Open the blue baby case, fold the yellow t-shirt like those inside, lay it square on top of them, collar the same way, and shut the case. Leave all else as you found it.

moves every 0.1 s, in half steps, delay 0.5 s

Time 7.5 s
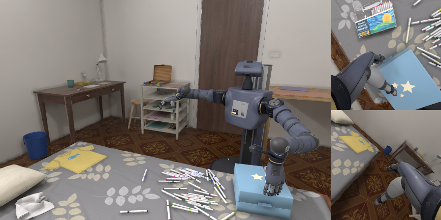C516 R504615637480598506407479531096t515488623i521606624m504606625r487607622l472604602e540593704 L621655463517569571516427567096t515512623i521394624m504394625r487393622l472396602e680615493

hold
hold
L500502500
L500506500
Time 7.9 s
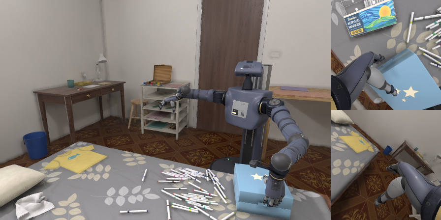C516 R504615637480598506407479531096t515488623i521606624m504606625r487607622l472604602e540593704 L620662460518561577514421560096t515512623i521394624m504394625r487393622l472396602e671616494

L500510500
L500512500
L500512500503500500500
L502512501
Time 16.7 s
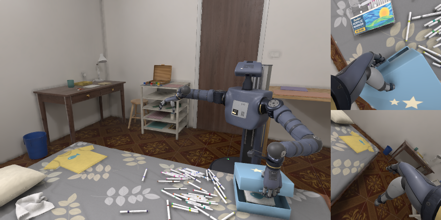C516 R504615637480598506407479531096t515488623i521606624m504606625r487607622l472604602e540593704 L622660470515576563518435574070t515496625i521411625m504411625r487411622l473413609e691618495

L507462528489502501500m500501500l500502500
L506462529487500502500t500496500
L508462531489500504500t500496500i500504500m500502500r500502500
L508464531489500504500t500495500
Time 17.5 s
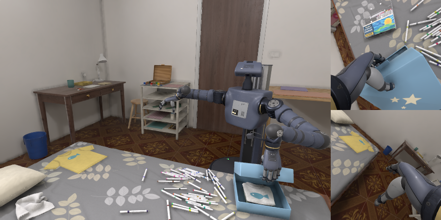C516 R504615637480598506407479531096t515488623i521606624m504606625r487607622l472604602e540593704 L624645479512586549520450584067t515494624i521412625m504412625r487412622l472414609e700612495

L510476540490500502500i500503500l501501500e513480501
L508478542490500502500e518474500
L508480542492502501500
L510484540494502500500
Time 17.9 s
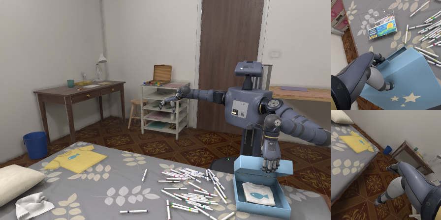C516 R504615637480598506407479531096t515488623i521606624m504606625r487607622l472604602e540593704 L626638485510591540522459588065t515492624i521413625m504412625r487413622l472415609e703609495

L510488538494500500500
L507492535496500502500e503490500
L506498529497502500500e506486500
L504502522t500498500r500501500e503488500
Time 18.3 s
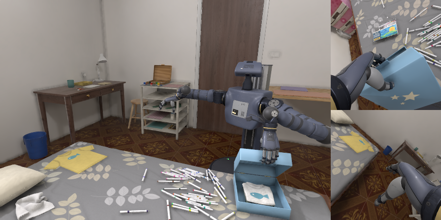C516 R504615637480598506407479531096t515488623i521606624m504606625r487607622l472604602e540593704 L628631493507595531522468592064t515491624i521413625m504412625r487413622l472415609e706604495

L502506515504500498500
hold
hold
hold
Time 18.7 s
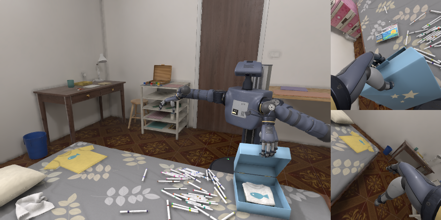C516 R504615637480598506407479531096t515488623i521606624m504606625r487607622l472604602e540593704 L629627499505597524523476594064t515490624i521412625m504411625r487413622l472415609e707602495

L500508503t500497500i500505501
L499506502
L499504502
L500504500m500503500
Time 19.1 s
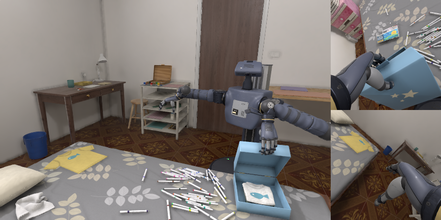C516 R504615637480598506407479531096t515488623i521606624m504606625r487607622l472604602e540592704 L630626501505597522523477595063t515490624i521412625m504411625r487413622l472415609e707601495

L500504500t500497500i500505500m500504500l500502500
L499504502
Lt500496500
Li500505500
hold
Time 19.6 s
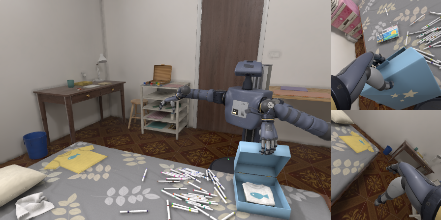C516 R504615637480598506407479531096t515488623i521606624m504606625r487607622l472604602e540592704 L630626500505597523523476594062t515489625i521412625m504411625r487413622l472416609e707601495

L497504500m500504500
L494504500501502498500 B499500501
R500500497 L493504499 B497500502
R500500497 L491504498 B496500503
R500500497 L490504496 B495500503
R500500497 L487504494 B494500504
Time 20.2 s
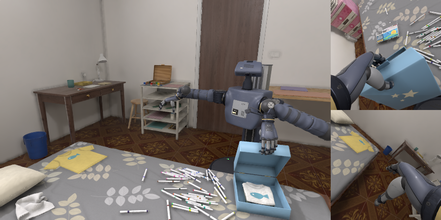C516 R504615637480598506407479531096t515488623i521606624m504606625r487607622l472604602e540592704 L629626500506597524522476594061t515490625i521414625m504413625r487414622l472417609e706601495

R501500496500498500500 L484504494503502500500 B493500505
R501500496 L483504493 B492500506
R501500496 L481504491 B491500506
R500498497 L478504489501502498500 B490500507
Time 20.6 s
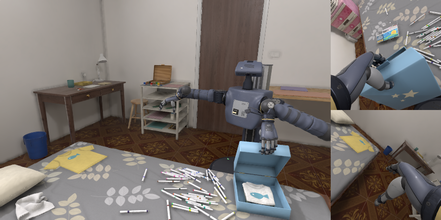C516 R505615636480598506407479530096t515488623i521606624m504606625r487607622l472604602e541592704 L630626500506597523523476594061t515490625i521414625m504413625r487414622l472417609e706602496

R500498497 L475504489 B489500508
R501498496 L472506489501502498500 B488500508
L471506488 B487500508
R501500498 L469506486501502498500 B487500509
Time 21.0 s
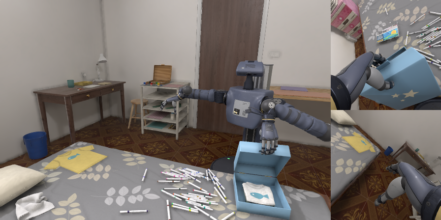C516 R508615635480598506406479528096t515488623i521606624m504606625r487607622l472604602e542593703 L630626500505597524522476594061t516490625i522414625m505413625r487414622l472418609e707604497

R501500498500498500500 L468506488501502498500 B486500509
R501500496 L465506485503504500500 B485500509
L465506485 B485500510
L462506485501502498500 B484500511
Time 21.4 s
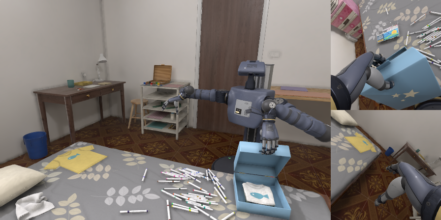C516 R511615634480598505406479526096t515488623i521606624m504606625r487607622l472604602e544593703 L630626500505597523522476595060t516489625i522415625m505413625r487413622l472418609e707606500

L461506484503502497500 B484500510
R501498498 L461506484501504498500t499495499i499504500r500501500l501501500 B483500510
L458506484501504498500 B483500511
L458506484501504498500 B483500511
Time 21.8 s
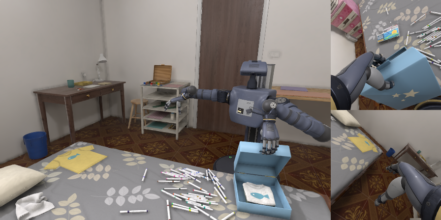C516 R516615634480598505405479523096t515488623i521606624m504606625r487607622l472604602e546593704 L631626500505597524522476594060t516489625i522415625m505414625r487413622l472418609e707607503

R501500498 L458506481501504498500 B483500511
L458506481 B483500511
L456506483501502498500 B483500511
L456506483501504498500 B483500511
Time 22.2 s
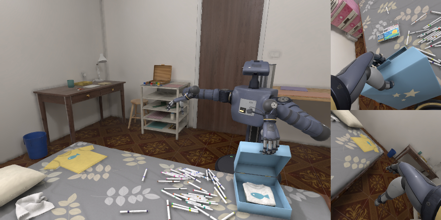C516 R521615633480598504404479520096t515488623i521606624m504606625r487607622l472604602e550593704 L632626500505597524522476595059t516489624i522415625m505414625r487413622l472418609e708608508

L456506483501504498500 B482500511
L458506484501504498500e462492501 B483500511
L458506484e462488501 B483500510
L458508484501502498500 B484500510
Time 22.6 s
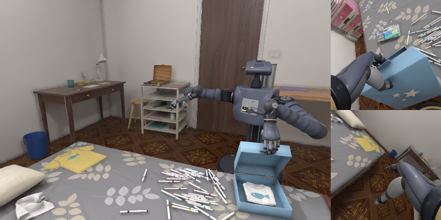C516 R528615633479598503404479517096t515488623i521606624m504606625r487607622l472604602e554593705 L632626499505597524521475595059t516489624i522415625m505414625r487414622l473418609e708607515

L459508486501504498500 B484500510
L462506485 B485500510
R500500503 L462506485501502498500 B485500509
L462508485501504498500 B486500509
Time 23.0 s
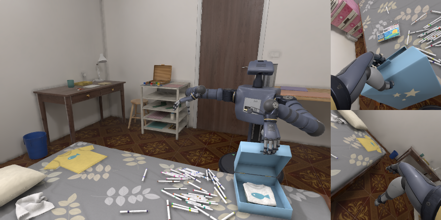C516 R534615633479598503403479514096t515488623i521606624m504606625r487607622l472604602e557593706 L632626499505597524521475595059t516489624i522415625m505414625r487414622l473418609e708605521

R500498503 L465506488 B486500509
L467506489501502498500 B487500508
R500498503 L468506488501502498500 B488500507
R500500503 L470508489501504498500 B489500507
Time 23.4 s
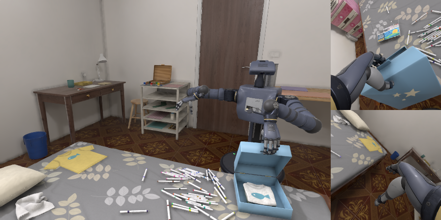C516 R538615634479598502403479511096t515488623i521606624m504606625r487607622l472604602e559593707 L632626499505597524521475595059t516489624i522415625m505414625r487414622l473418609e708604525

L471508491 B489500506
R500500503500502500500 L474506493500502500500 B490500505
R499500504 L476506494500502500500 B492500505
L477508496503502500500 B493500504
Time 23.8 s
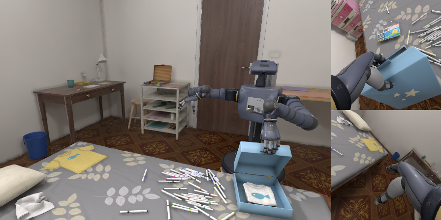C516 R543615635479598502403479508096t515488623i521606624m504606625r487607622l472604602e563593709 L632626499506597524521475595059t516489624i522415625m504414625r487414622l473418609e707602533

R499500502 L480508496503502500500 B494500503
R499500504 L482506500501502498500 B494500503
R499500504 L483506501501502498500 B496500502
L486508501 B497500501
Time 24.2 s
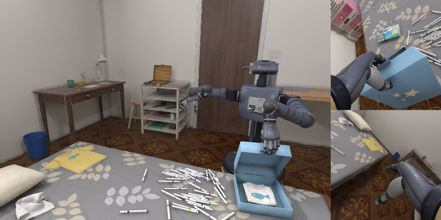C516 R546615636479598501402479508096t515488623i521606624m504606625r487607622l472604602e565593710 L632626500505597523522476595059t516489624i521415625m504414625r487414622l473418609e706600537

R499500502500502500500 L487508502503502500500t499495500i500505500m501504500l500501500
R499500504 L488506505 B499500500
hold
hold
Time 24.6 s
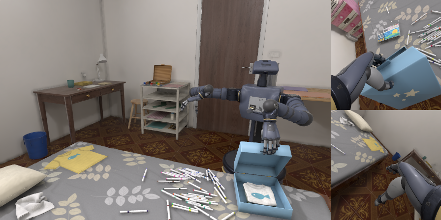C516 R548615637479598501402479506096t515488623i521606624m504606625r487607622l472604602e566593711 L632626500506597524521476595059t515489624i521415625m504414625r487414622l473418609e705598541

R499502502 L493508505t502495500
L493508505503504500500
hold
hold
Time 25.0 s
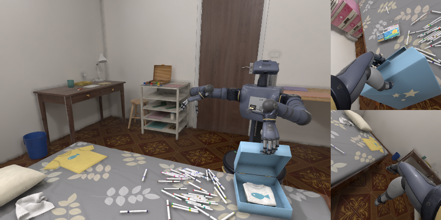C516 R548615638479598501402479507096t515488623i521606624m504606625r487607622l472604602e567593712 L631626500506597524521475595059t513489624i520415625m504414625r487414622l473419609e704598542

R498500499
L496506505t503495500
hold
L500500500500500500500
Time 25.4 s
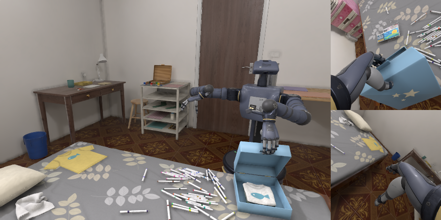C516 R548615638479598501402479507096t515488623i521606624m504606625r487607622l472604602e567593712 L631626500506597524522475594059t514489624i520415625m504414625r487414622l473419609e704598542

L500498506497500500500
L501496511496500502500
L503490521493500502500
L505488528489500504500
L507486535486500504500
L508484542483500504500
L510484546480500504500
